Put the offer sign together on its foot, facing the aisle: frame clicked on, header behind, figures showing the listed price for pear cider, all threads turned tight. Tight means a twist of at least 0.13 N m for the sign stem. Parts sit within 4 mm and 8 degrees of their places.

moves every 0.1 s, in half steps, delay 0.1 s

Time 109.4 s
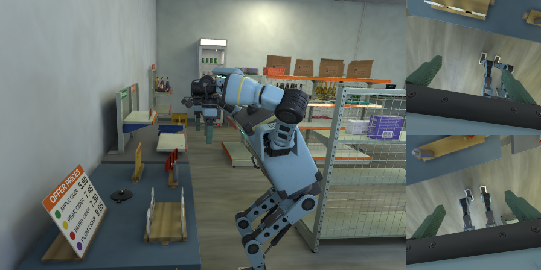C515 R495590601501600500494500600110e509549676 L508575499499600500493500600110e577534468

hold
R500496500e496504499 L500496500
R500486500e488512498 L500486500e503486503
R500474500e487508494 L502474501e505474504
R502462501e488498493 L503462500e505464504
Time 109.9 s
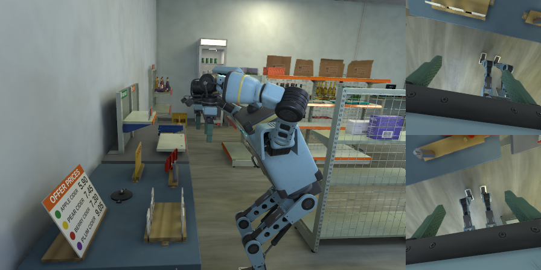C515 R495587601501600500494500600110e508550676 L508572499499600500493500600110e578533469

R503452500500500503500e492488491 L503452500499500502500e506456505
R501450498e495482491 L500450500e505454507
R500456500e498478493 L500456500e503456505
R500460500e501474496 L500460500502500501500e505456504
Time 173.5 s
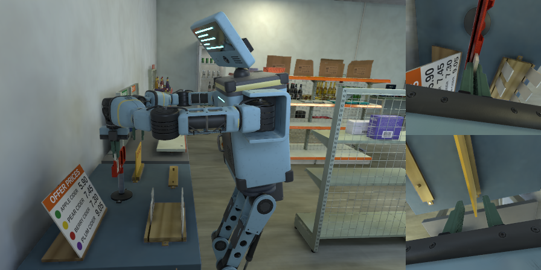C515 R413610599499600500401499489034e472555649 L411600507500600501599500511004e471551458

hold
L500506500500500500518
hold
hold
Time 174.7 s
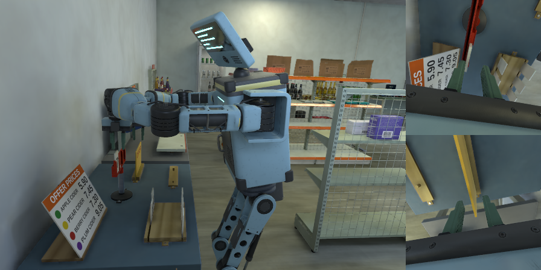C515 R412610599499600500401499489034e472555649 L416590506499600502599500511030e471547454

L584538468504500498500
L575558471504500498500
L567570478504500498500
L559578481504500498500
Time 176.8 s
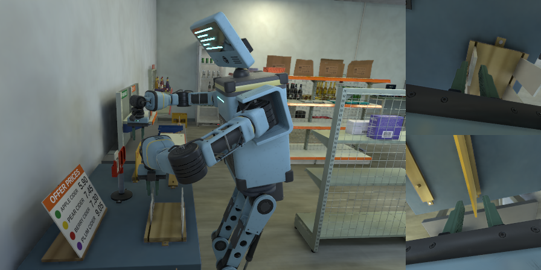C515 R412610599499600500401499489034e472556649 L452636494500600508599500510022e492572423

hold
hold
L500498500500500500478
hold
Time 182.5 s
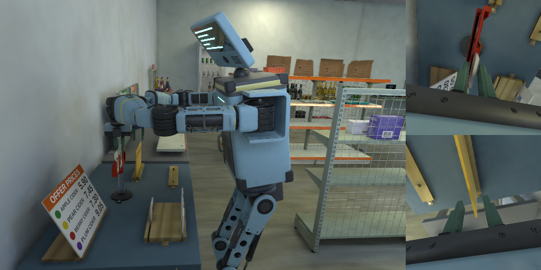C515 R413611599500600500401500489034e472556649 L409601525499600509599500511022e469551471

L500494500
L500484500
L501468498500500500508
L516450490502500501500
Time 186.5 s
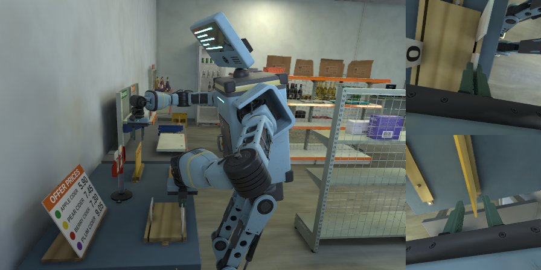C515 R412610599499600500401499489034e472556649 L484637476496594534599500511004e531566397

L500490500
L500472500
L500446500
L497420500
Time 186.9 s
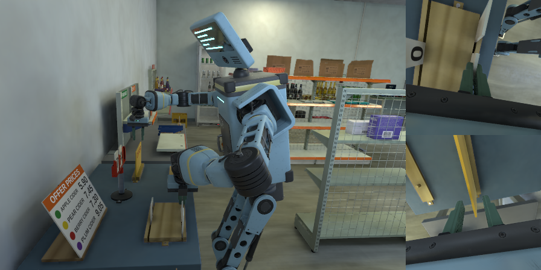C515 R412610599499600500401499489034e472556649 L484632476496594534599500511004e531565397

L497406500
L491402508e488466498
L479406522e466474506
L463422539503500500500e441490519
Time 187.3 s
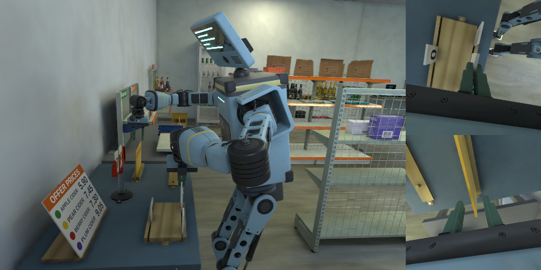C515 R412610599499600500401499489034e472556649 L482612477496594534599501511004e531558395

L446446556504500498500e416506532
L436460569506500499500e406510545
R497498500500500500500 L432466573506500502500e408508552
R500500500 L432470573506500502500e415504557
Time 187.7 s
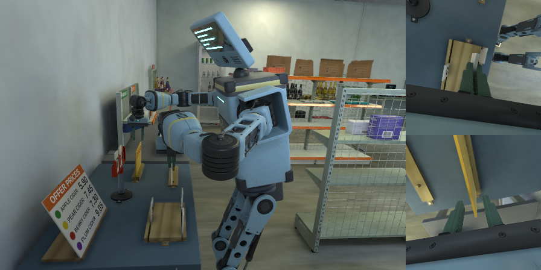C515 R412610599499600500401499489034e472556649 L470600490497593537599499510004e514558402

L433470572504500501500
L430468572506500502500
L433472572506500502500
L433470572504498501500
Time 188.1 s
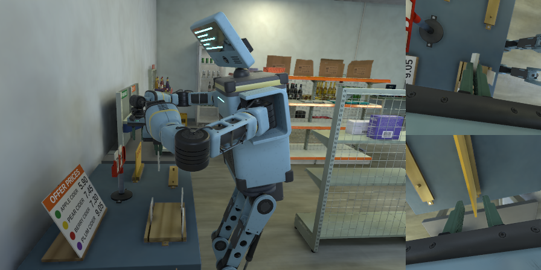C515 R412610599500600500401500489034e472556649 L455593506496591541599500510004e495558415

L430470572504498501500
L430470572506500502500
L430470572506500502500
L430470572506498502500e458478577
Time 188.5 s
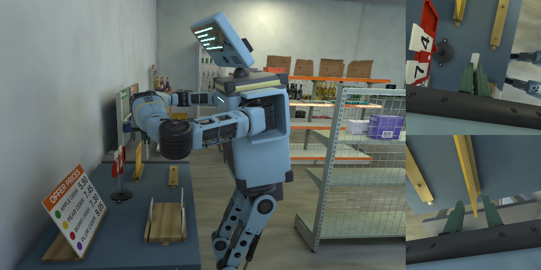C515 R412610599500600500401500489034e472556649 L440586522496590544599500510004e482557431

L432470571506498502500e462476578
L427474567506500502500e467480581
L417482556504500501500e473482586
L417492538e481484577
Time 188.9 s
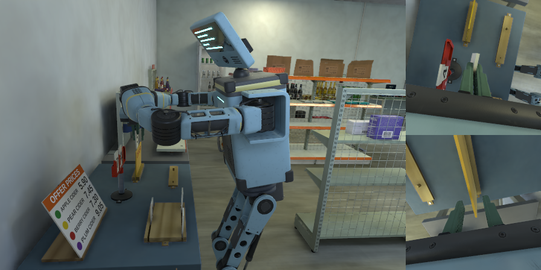C515 R412611599500600500401500489034e472556649 L424580537496588548599499510004e473552449

L425502516e489488561
L445512501e494496539
L465506495e498496522
L484504494e501500508
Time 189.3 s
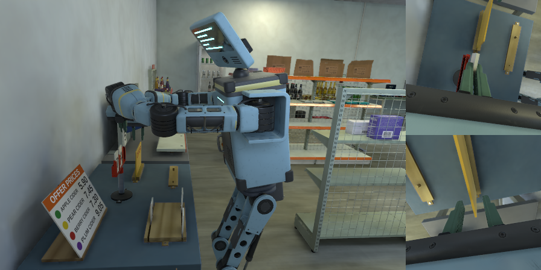C515 R412610599500600500401500489034e472556649 L410580541496588548599499510004e469549464

L494500498502500501500e502500501
hold
hold
hold
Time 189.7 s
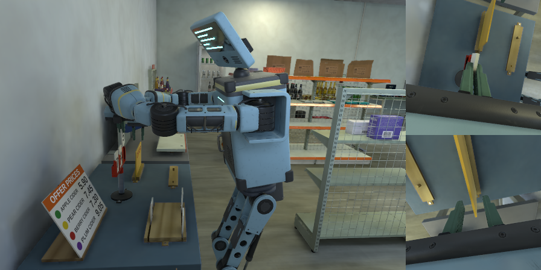C515 R412610599500600500401500489034e472556649 L408580540495587549599500510004e469549465

L501514498
L500526497500498500500
L497522495
L495508493
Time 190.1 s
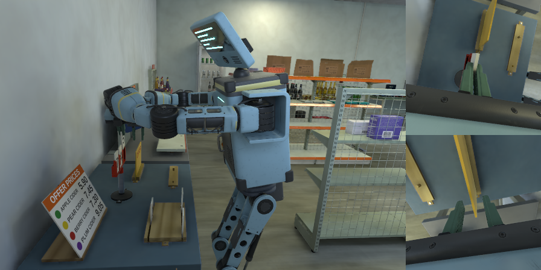C515 R412611599500600500401500489034e472556649 L408584540495587549599500511004e469551464

L496500492497500500500
L498502490494500501500
L498504499490500500500
L498508506483500499500
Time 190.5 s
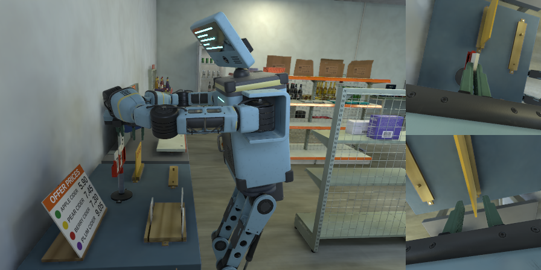C515 R412610599500600500401500489034e472556649 L408585538495588547599500511004e469551464

L498514509480500499500
L500518510482500500500
L501522506489500501500
L500526503
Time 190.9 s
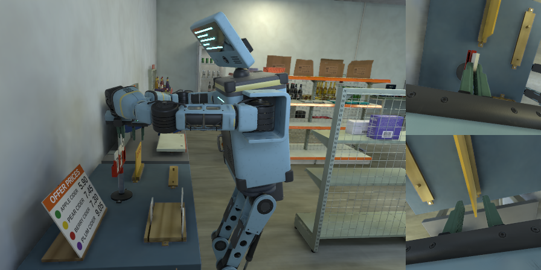C515 R412611599500600500401500489034e472556649 L408588541496594535599500511004e469548472

L502536501
L502540501
L502538501
L500532500
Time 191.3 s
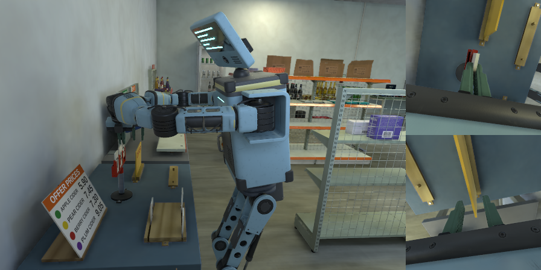C515 R412610599500600500401500489034e472556649 L408596541496594534599500511004e469552472

L500524500
L500516500
hold
L500506500
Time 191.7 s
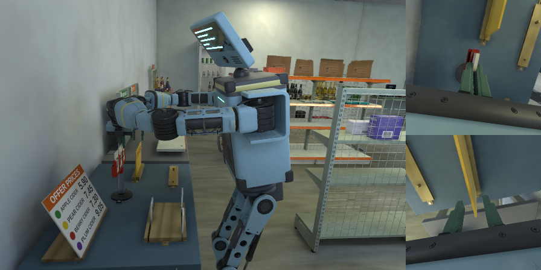C515 R412610599500600500401500489034e472556649 L408600541496594534599501511004e469555472

hold
hold
R500514500500502500491 L500506500500500497518
R500532500 L500504500
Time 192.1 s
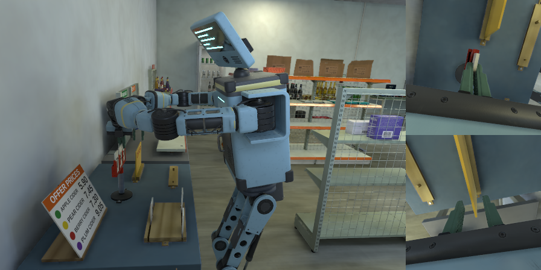C515 R412611599500600500401500489032e472556649 L408600541496594534599500511004e469555473

R500550500500502500500 L500490500500500500500
R501556498 L501466498500500503540
R501542498 L509446486499500502540e498468477
R502524501500500500474 L518440471497500500540e499464463
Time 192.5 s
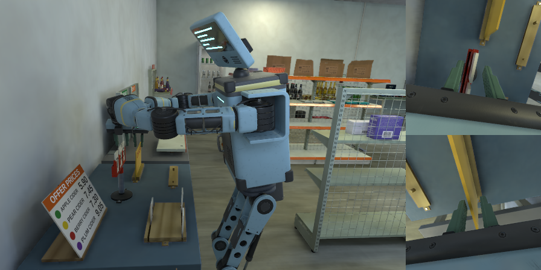C515 R413622599500600500400500490025e472560648 L408596540496594534599501511043e469554472

L535458448493500499540e504478436
L549484424490500497540e511494414
R501496498 L557498412487500497531e518500406
R500484500 L557494412488500498500e522496410
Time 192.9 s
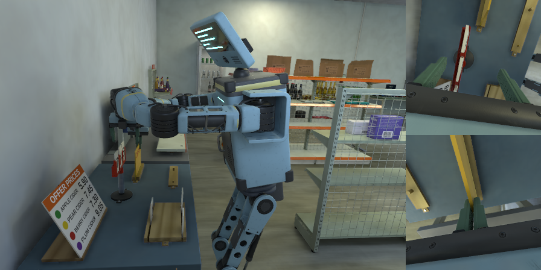C515 R413623599500600500400500490004e472561648 L417588527496596528599501511101e470549458

R500458500 L558496413488500498500
R498432499e496466502 L558496413487500497500
R489414494e489458494 L557496415487502497500
R479406488498500499500e483458483 L557498412487502497500
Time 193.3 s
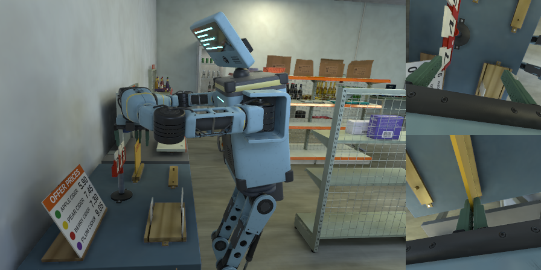C515 R412612599500600500400500490004e472557648 L430587509497598519599501511110e476548439

R468410482497500497500 L557500412488500495500
R459408477496500499500 L558496413488500495500
R458410476 L558496413487500497500
R458412473497500500500 L555496414488500498500
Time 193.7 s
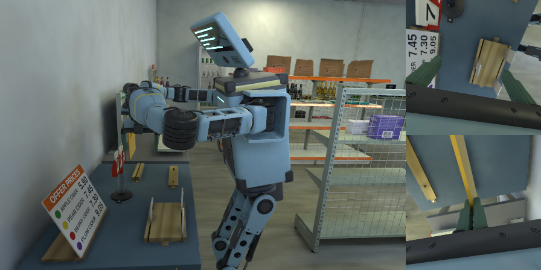C515 R405592595501600498400501490004e467548642 L443586489499599510599500511110e486547424

R460414464496500502500 L553496417488500498500
R467424452 L548496426488500498500e551488451
R482448431497500500500 L537496445491500498500
R497474409 L522498467
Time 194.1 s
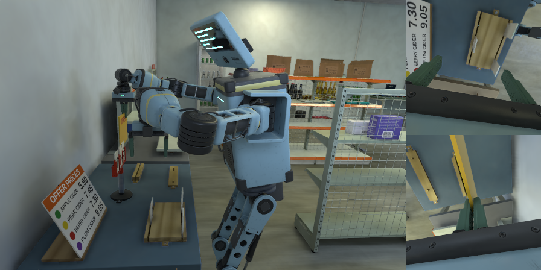C515 R397574585501600496400500490004e461539629 L454586472499600502599501511110e498545411

R506492401 L510500485497500497500
R510498400 L503500497498500499500
R512500401 L499500502
R513498399
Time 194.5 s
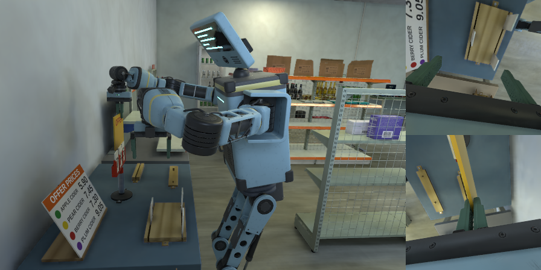C515 R399572563501600495400500490004e457536615 L456585469500600500599500511110e502545408

R513500396
R513500402
R517502416
R522504435
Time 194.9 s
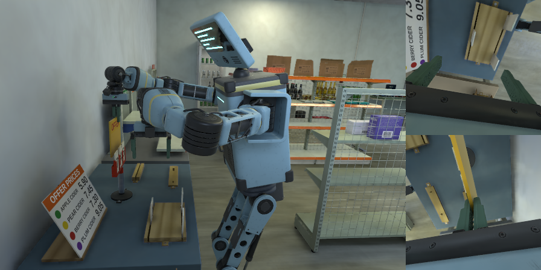C515 R402572541501600495400500490004e456535598 L456585469500600500599500511110e501545408

R518506463
R510504482
R504502493
hold
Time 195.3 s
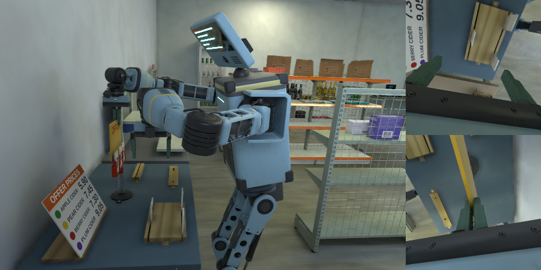C515 R405573534501600495400500490004e456535591 L456585469500600500599500511110e501545408

hold
R502498501
hold
hold
R502506501500498500500
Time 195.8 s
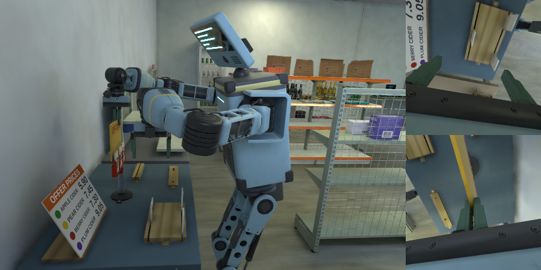C515 R406573534501600495400500490004e456535592 L456585469500600500599500511110e501545408

R504510501
R507510501
R507506501
R504508501
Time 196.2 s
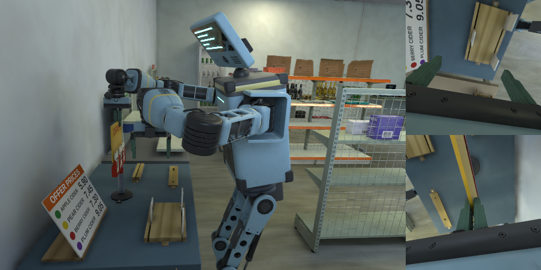C515 R407575534501600495401500489004e456536593 L456585469500600500599500511110e501545408

R502512501
R501510506501500498500
R501504508
R502502504503500500500
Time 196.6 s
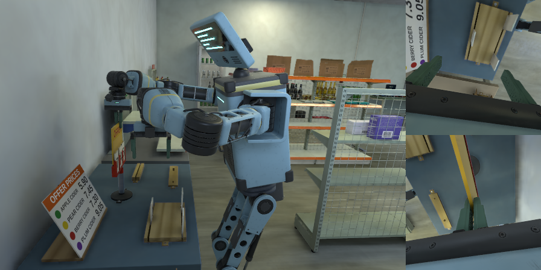C515 R407577534500600495401500490004e456538594 L456585469500600500599500511110e501545408

R501504498506500499500
R501510496508500499500
R499516494
R500520497504500498500
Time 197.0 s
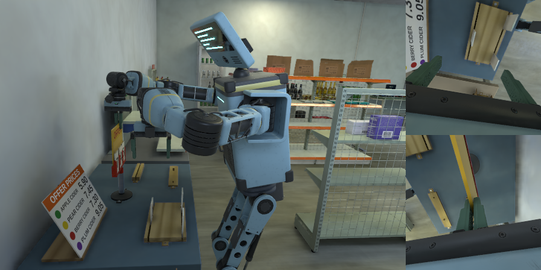C515 R407578534500600498401500489004e456538593 L456585469500600500599500511110e502545408

R500522497
R500524497
R500524497
R500520500
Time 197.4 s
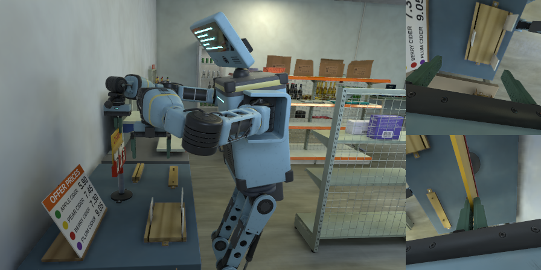C515 R407584533501600500401501489004e456540591 L456585469500600500599500511110e501545408

R500514500
R500506500
hold
hold
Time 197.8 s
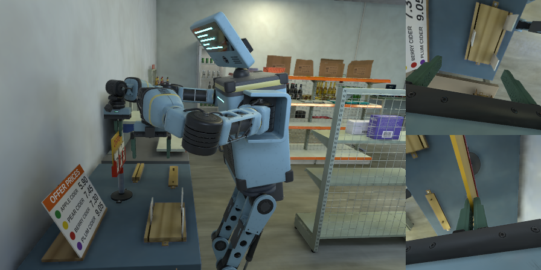C515 R407587533500600500401500490004e456542591 L456585469500600500599500511110e502545408

R500502500500500500522
L500500500
hold
hold
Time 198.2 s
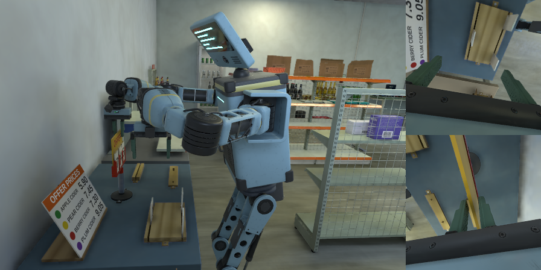C515 R407587533501600500401501489026e456542592 L456586469500600500599500511110e501545408

hold
R500500500
R500492500
R500480500
R506458499500500500540
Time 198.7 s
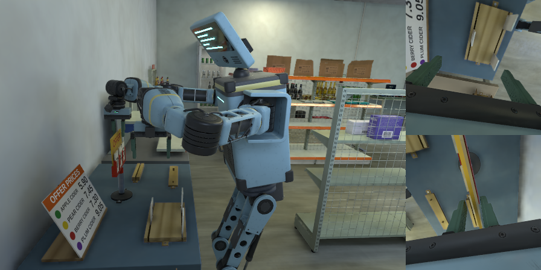C515 R407586533500600500401501490026e456542592 L456585469500600500599500511110e502545408

R514436499500500500540
R538438498500500500540
R571464496500500500540e500478544
R592484495500500500540e503468557
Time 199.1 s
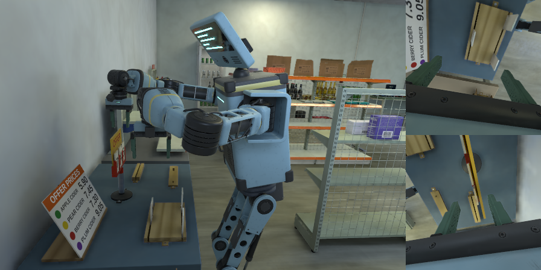C515 R411575533500600500401500490059e456536593 L456585469500600500599500511110e502545408

R599490496500500500537e507466552
R598490495e508466540
R593492494e509464530
R575496497
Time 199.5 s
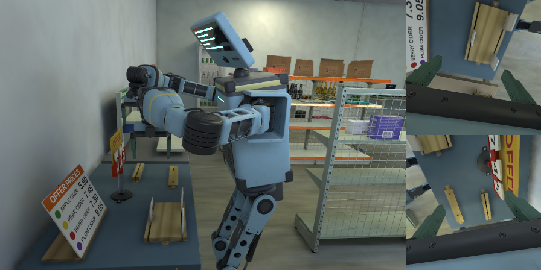C515 R432571532499600500401499489110e457529604 L456585469500600500599500511110e502545408

R554496498
R530498499
hold
hold
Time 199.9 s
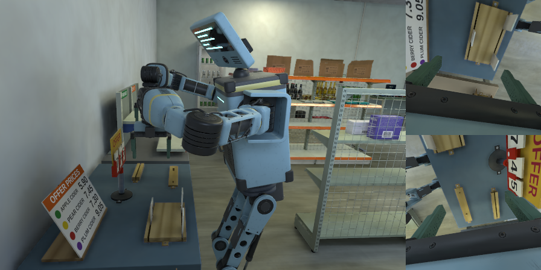C515 R444570532500600500401500490110e458526607 L456585469500600500599500511110e501545408

hold
hold
hold
hold
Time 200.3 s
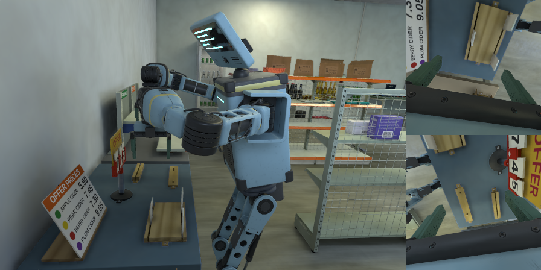C515 R444570532500600500401500490110e458526607 L456585469500600500599500511110e501545408

R500500500
hold
hold
hold
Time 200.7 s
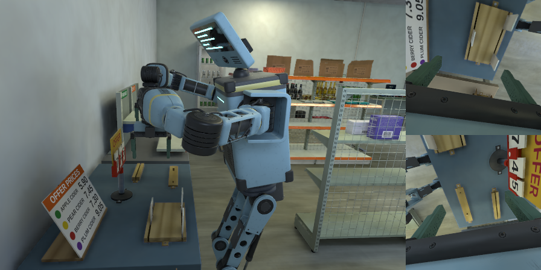C515 R444570532500600500401500489110e458526607 L456585469500600500599500511110e501545408

hold
hold
hold
hold
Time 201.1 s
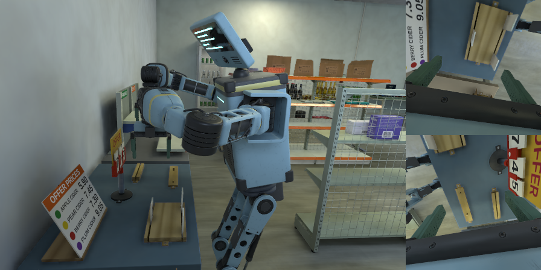C515 R444570532500600500401500489110e458526607 L456585469500600500599500511110e501545408

done
